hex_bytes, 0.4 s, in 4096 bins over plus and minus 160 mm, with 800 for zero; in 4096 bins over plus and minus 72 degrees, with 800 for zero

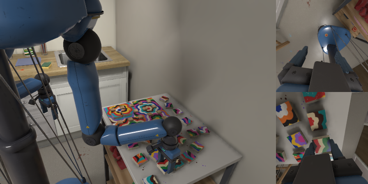R 153 675 540, 0 100 0, 56 -1 -83, 53. L -491 665 868, 0 100 0, 83 0 -56, 94. Base. Camera 1571, 2 49 87, 100 -5 0

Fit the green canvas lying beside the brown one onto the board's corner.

98737B76580A8025768BD800800800800800800000800800800
